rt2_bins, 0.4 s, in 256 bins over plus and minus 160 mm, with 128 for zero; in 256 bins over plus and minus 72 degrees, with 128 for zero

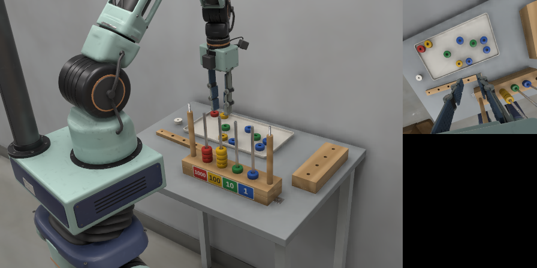R 489 146 149, -1 0 -100, 6 -100 0, 39. Base. Camera -379 -819 781, 55 68 -49, 75 -66 -7

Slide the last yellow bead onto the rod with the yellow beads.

0 145 145 108 129 128 158 183 128 128 128
